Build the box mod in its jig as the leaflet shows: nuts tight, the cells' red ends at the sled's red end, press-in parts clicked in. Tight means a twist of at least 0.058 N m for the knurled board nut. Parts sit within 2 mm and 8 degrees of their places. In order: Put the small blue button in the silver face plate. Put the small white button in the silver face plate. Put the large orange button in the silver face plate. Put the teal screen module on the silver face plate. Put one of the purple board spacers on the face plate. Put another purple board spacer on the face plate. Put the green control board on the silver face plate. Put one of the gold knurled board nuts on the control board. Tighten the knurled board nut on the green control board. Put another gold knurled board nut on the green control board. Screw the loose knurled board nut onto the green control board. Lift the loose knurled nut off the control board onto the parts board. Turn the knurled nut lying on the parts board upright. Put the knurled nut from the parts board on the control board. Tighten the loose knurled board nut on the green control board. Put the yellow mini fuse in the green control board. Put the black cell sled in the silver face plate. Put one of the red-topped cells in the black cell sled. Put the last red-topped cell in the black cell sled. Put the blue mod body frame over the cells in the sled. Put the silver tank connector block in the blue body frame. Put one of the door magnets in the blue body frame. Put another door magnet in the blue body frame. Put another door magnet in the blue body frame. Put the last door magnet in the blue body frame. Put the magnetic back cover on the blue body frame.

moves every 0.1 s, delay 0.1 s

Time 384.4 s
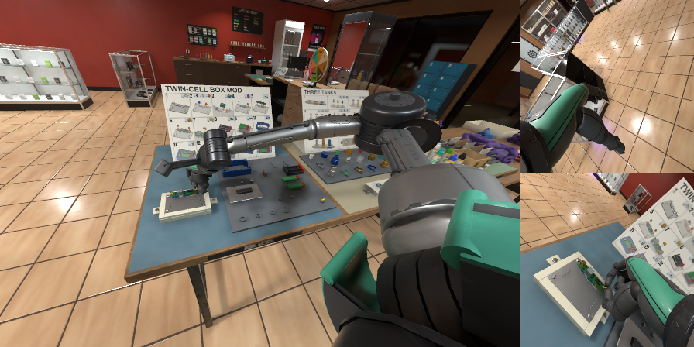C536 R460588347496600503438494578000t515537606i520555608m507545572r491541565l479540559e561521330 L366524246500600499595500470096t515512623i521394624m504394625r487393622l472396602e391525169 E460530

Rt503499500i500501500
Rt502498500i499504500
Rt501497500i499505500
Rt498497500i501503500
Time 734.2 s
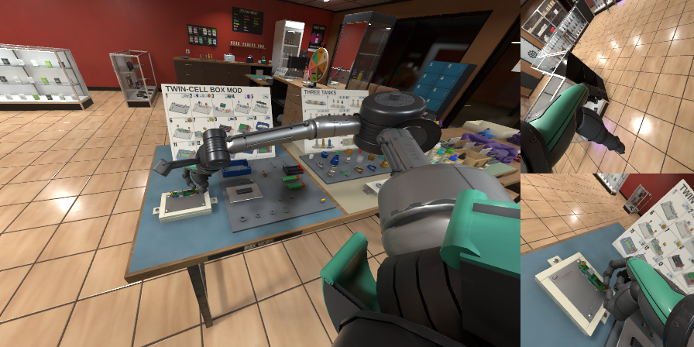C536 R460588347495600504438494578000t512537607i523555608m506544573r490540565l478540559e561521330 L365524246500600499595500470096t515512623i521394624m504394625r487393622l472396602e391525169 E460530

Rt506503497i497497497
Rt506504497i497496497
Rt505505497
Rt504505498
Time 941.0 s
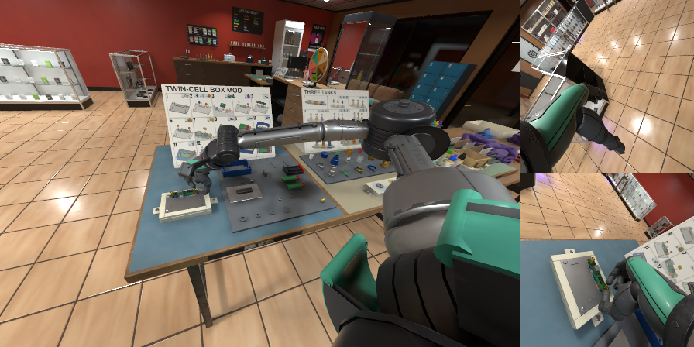C536 R460588347495600504415494552004t517532606i518559608m506543574r490541566l478539559e566524329 L366524246500600499595500470096t515512623i521394624m504394625r487393622l472396602e391525169 E460530

Rt500504500i501495500
Rt500504500i501494499
Rt500500499i500499499
Rt501507496i501492495m500500499r500500499l501500499
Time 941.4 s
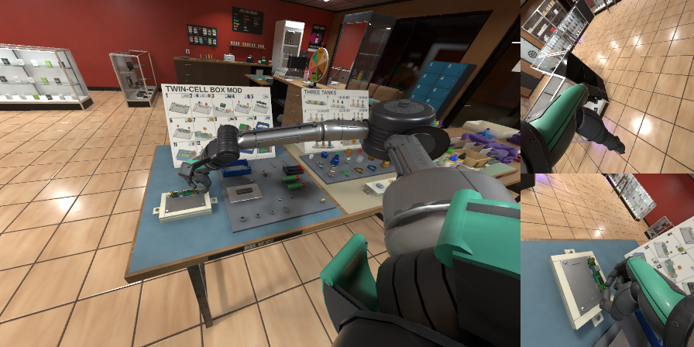C536 R460588347495600504415494552000t517535607i519555609m506543574r490541566l478539559e566524329 L366524246500600499595500470096t515512623i521394624m504394625r487393622l472396602e391525169 E460530

Rt502515491i503485489m500500497r500500497l501500497
Rt502513492i503486490
Rt502515492i504484490m500500497r500500497l501500497
Rt501513493i503485491m500500497r500500497l501501498
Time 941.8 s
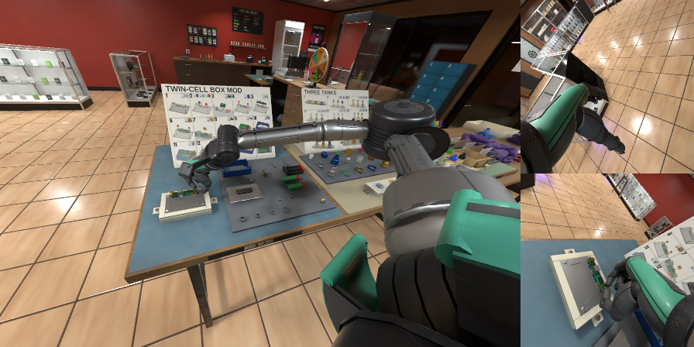C536 R460588347495600504415494552000t518536606i519555608m506543571r490540563l479539556e566524329 L366524246500600499595500470096t515512623i521394624m504394625r487393622l472396602e391525169 E460530

Rt500510495i502488493m500500497l501501498
R500500500499500499500t501512493i503486491m500500497r500500497l500500498
Rt501514491i503484489m500500497l500500498
R500501499500500500500t502517490i503483487m500500497r500501497l500500498
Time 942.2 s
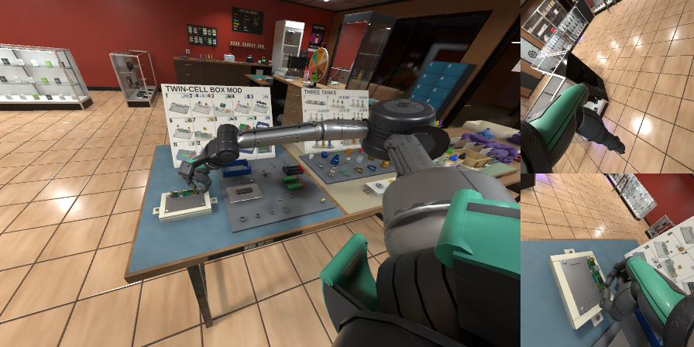C536 R460588347496600503415495552000t518535606i519555609m506543567r490540560l479540554e566524329 L366524246500600499595500470096t515512623i521394624m504394625r487393622l472396602e391525169 E460530

Rt502518489i504481486m500500497l500501498
R500500500m500501498
Rt502519488i505480485r499501499l500501499
Rm500501499
Ri505481486r500501499l500501500
Rt501515491i503484489m500501499r500501499l500501499
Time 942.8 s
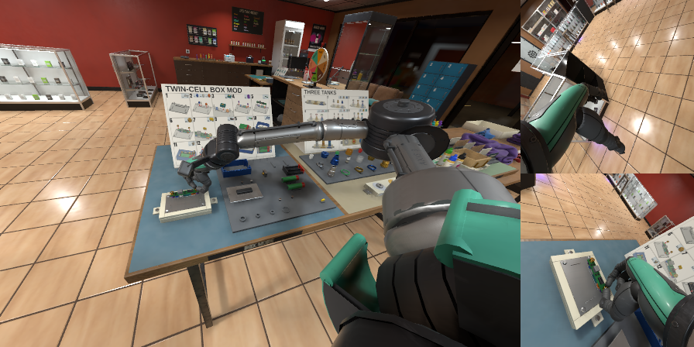C536 R459588347496600503415494552000t518536606i519555609m507545564r490542557l478541552e566524329 L365524246500600499595500470096t515512623i521394624m504394625r487393622l472396602e391525169 E460530

Rt501510494i503488492m500501498r500501498
Rm500500499r500501499
hold
hold
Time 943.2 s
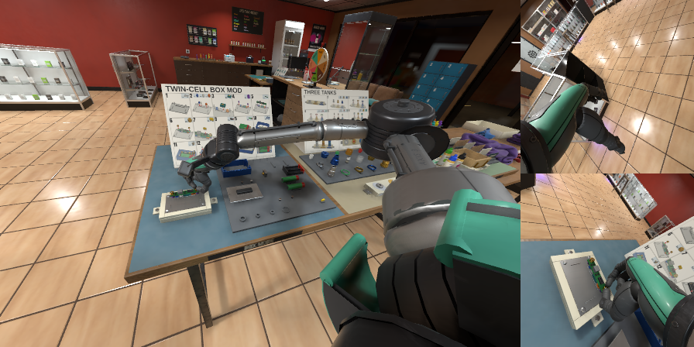C536 R459588347496600504415494552000t518535606i519554609m507545562r490543556l478542551e566524329 L365524246500600499595500470096t515512623i521394624m504394625r487393622l472396602e391525169 E460530

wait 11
R501500500500501500500
R501500500500502500500
R500500500500503500500
R500500499500504500500
R500500499500504500500
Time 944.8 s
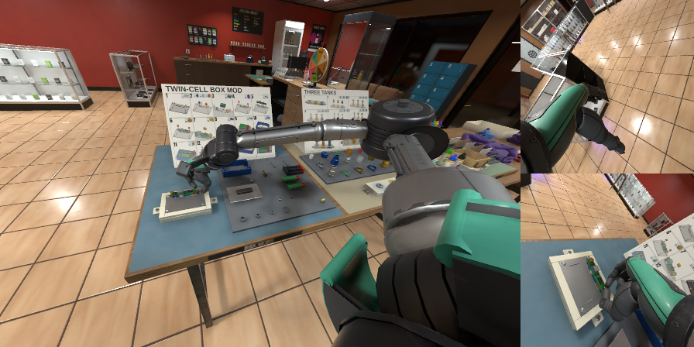C536 R460588347496600504417494556000t518535606i519554609m507545562r490543556l478542551e566524330 L366524246500600499595500470096t515512623i521394624m504394625r487393622l472396602e391525169 E460530

R500500500500504500500
R500500500500504500500t501512493i503487491
R500500500500504500500t501512494i503488492
R500500500500504500500t500510495i502489493
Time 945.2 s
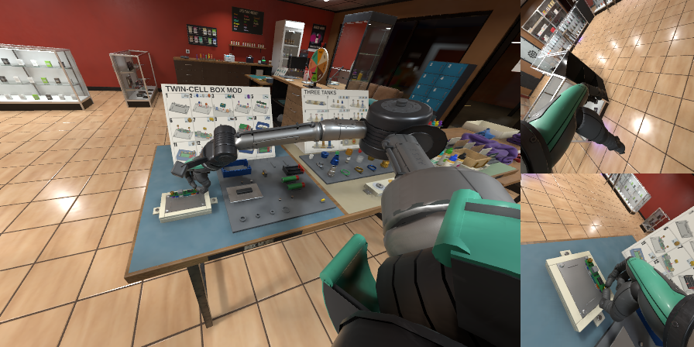C536 R460588347496600504420494560000t518535606i519554609m507545562r490543556l478542551e565524330 L366524246500600499595500470096t515512623i521394624m504394625r487393622l472396602e391525169 E460530

R500500500500504500500
R500500499500504500500
R500500499500504500500t501513493i500487491
R500500499500504500500t502515491i500485489
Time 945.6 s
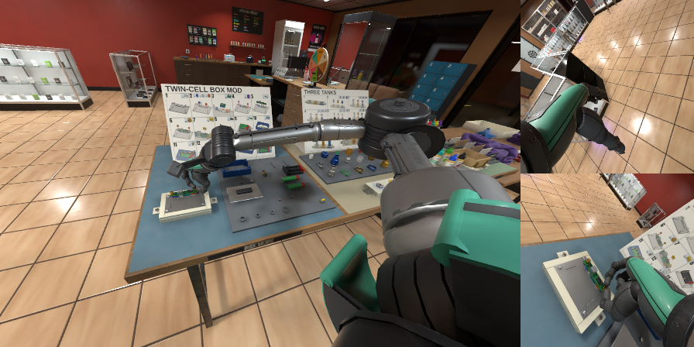C536 R460588347496600504424494564000t517535606i522554609m507545562r490543556l478542551e565524330 L366524246500600499595500470096t515512623i521394624m504394625r487393622l472396602e391525169 E460530

R500500499500504500500t503516491i501484488
R501500500500504500500t503514492i502485490
R501500500499504501500t501510495i502489493
R500500500499504501500
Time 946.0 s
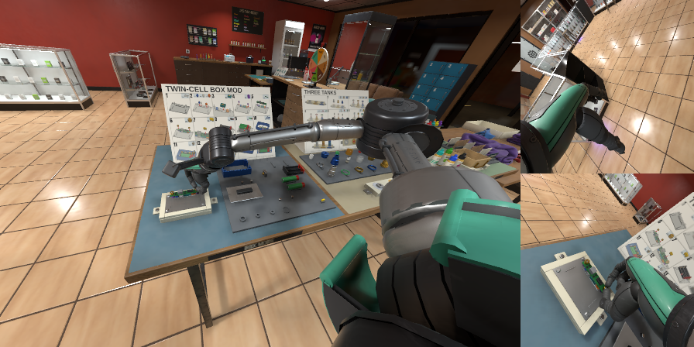C536 R460588347496600504428494569000t518535606i519554609m507545562r490543556l478542551e564524330 L366524246500600499595500470096t515512623i521394624m504394625r487393622l472396602e391525169 E460530

R500500500500504500500
R500500499500504500500
R500500499500504500500t501510495
R500500499500504500500t502511494i502488492
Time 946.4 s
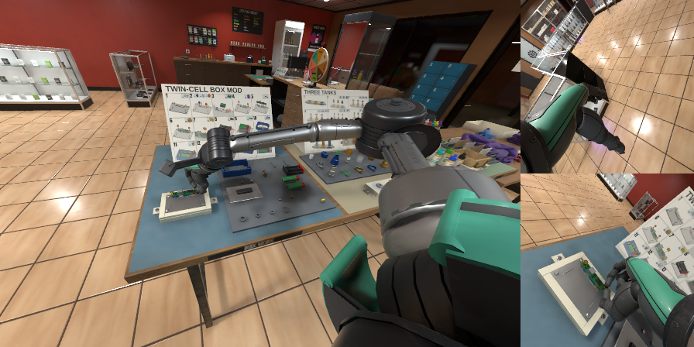C536 R460588347495600503432494573000t518535606i520554609m507545562r490543556l478542551e563524330 L365524246500600499595500470096t515512623i521394624m504394625r487393622l472396602e391525169 E460530

R500500499500504500500t502514492i502486490
R500500500500504500500t502516491i503484489
R500500500500504500500t502514492i503486490
R500500500500504500500t503516491i504484489
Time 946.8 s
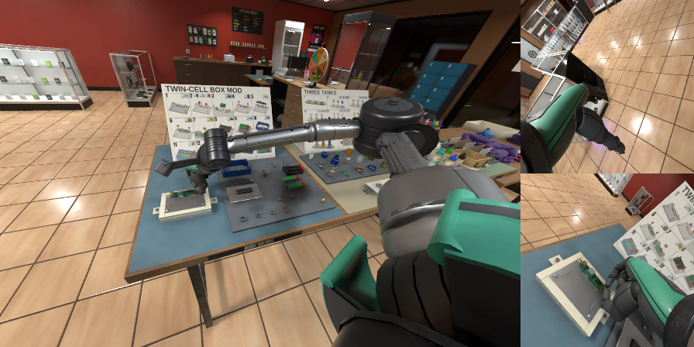C536 R460588347496600504436495577000t518535606i519554609m507545562r490543556l478542551e562524330 L366524246500600499595500470096t515512623i521394624m504394625r487393622l472396602e391525169 E460530

R500500500500504500500t502512494i503487492
R500500500500504500500t501510495i502489493
R500500500500503500500
hold
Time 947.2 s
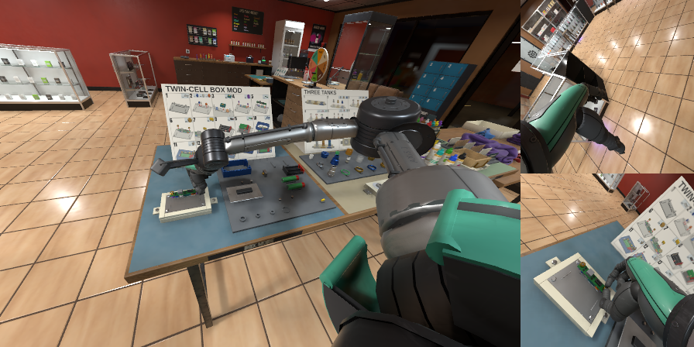C536 R460588347496600504441495580000t518535606i520554609m507545562r490543556l478542551e561524331 L365524246500600499595500470096t515512623i521394624m504394625r487393622l472396602e391525169 E460530

R500500499t502511494i502488492
R500500499t502514492i502486490
Rt502510494i502489492
Rt501505497i502494496
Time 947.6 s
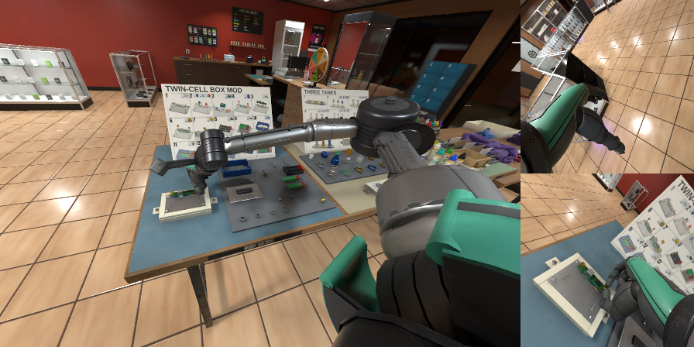C536 R460588347496600504441495581000t518535606i519554609m507545562r490543556l478542551e561524331 L365524246500600499595500470096t515512623i521394624m504394625r487393622l472396602e391525169 E460530

Rt501500500i501500500
Rt500499500i500501500
Rt500498500i500502500
Rt500497500i500502500
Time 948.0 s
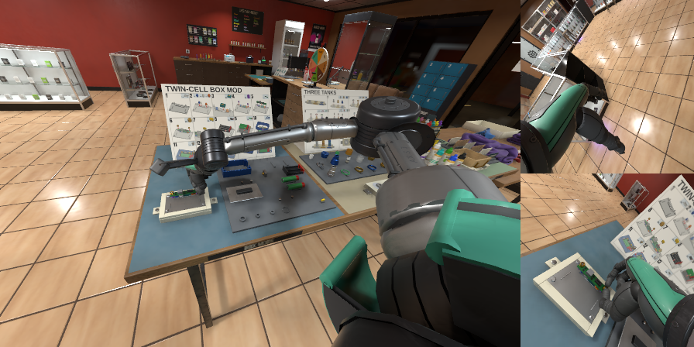C536 R460588347496600504441495581001t518534606i519556609m507545562r490543556l478542551e561524331 L365524246500600499595500470096t515512623i521394624m504394625r487393622l472396602e391525169 E460530

Rt500496500i500503500
Rt499492500i499510499m500499504r500499504l500499503
Rt499491502i498511499m500498507
Rt499495500m500498508r500498507l501498506
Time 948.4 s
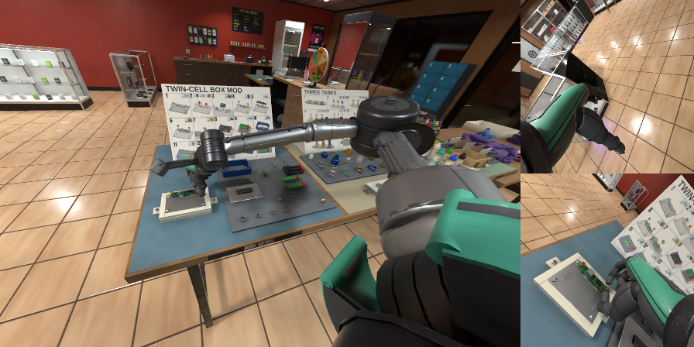C536 R460588347496600504441495581010t518528606i519562608m507544564r490542558l478541552e561524331 L366524246500600499595500470096t515512623i521394624m504394625r487393622l472396602e391525169 E460530

Rt499499500m500500506l500499503
Rm500501505r500501503
Rt500501500r500500502l500500502
Rr500500502
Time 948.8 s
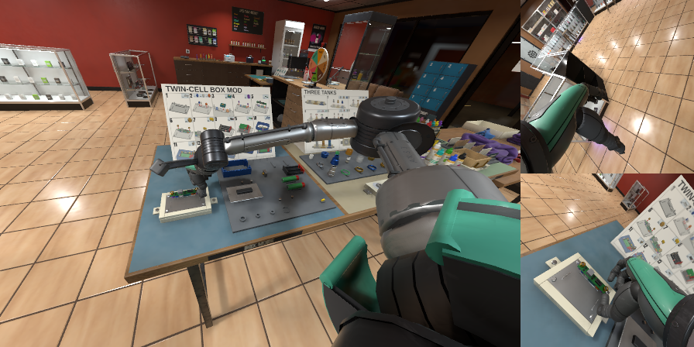C536 R460588347496600504441495581015t517525606i517568608m507544573r490542563l478540556e561524331 L366524246500600499595500470096t515512623i521394624m504394625r487393622l472396602e391525169 E460530

hold
Rm500500501r500499501l500500501
Rr500499501l500500501
hold
Rl501500501
Rl501499501
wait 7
R500500500500494500500
R500500500501487500500
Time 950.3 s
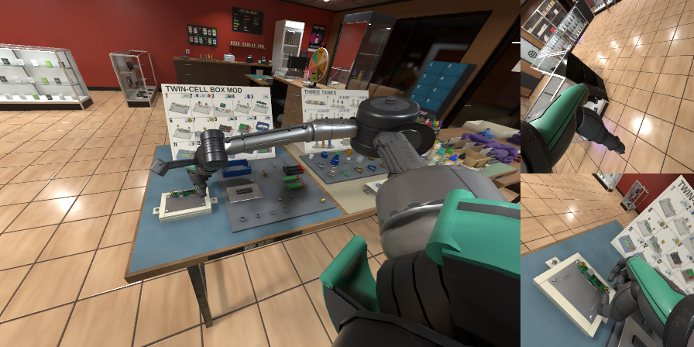C536 R460588347496600504441495581015t517526606i517568608m507544574r490540566l479539560e561524331 L366524246500600499595500470096t515512623i521394624m504394625r487393622l472396602e391525169 E460530

R500499501501483499500
R500499500500482499500
R500499500500483500500
R500500500501483500500
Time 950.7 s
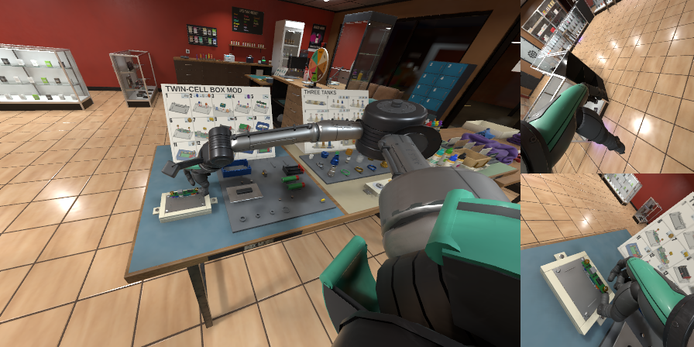C536 R460588347496600504423495564015t517526606i517568608m507544574r490540566l479539560e565525330 L365524246500600499595500470096t515512623i521394624m504394625r487393622l472396602e391525169 E460530

R500500500501483500500
R500500500500483499500e503498499
R500500500500483499500
R499499500501483500500
